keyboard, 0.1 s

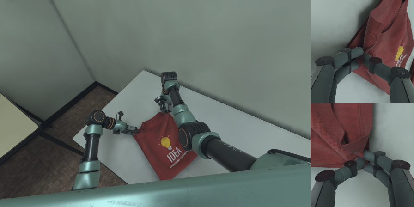R 65 669 415, -2 97 -26, -59 19 78, 0, tips 0 -4 141, 12 8 145, -12 7 145. L -111 668 278, 69 72 4, 71 -68 -17, 0, tips 0 6 142, 12 -6 144, -12 -7 145. Base. Head -6 54. Camera 710, 0 81 58, 100 0 0

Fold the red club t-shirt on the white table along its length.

R> a1 r1 w2 z9 thumb 0 -14 4 index 0 12 3 middle 0 12 3 L> a2 r2 z9 thumb 0 14 4 index 0 -11 3 middle 0 -12 3
